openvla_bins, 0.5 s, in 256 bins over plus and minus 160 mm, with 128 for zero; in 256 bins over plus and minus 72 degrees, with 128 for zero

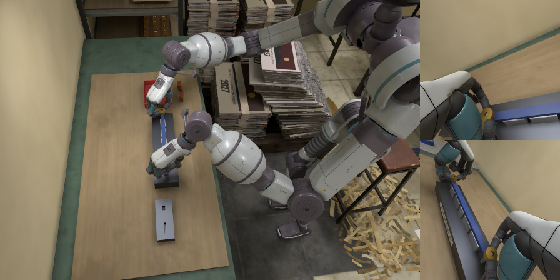R -204 -116 1381, -6 61 79, -67 56 -48, 9, tips 23 36 132, 26 77 134, 9 54 88. L -160 116 1210, -6 61 79, 87 -36 35, 9, tips 24 -36 132, 28 -77 134, 9 -53 87. Camera 1126, 6 -60 -80

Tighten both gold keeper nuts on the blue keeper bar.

129 126 130 121 187 204 0 129 133 126 129 123 127 128 128 123 126 127 129 122 185 204 0 128 127 128 128 129 128 128 128 124
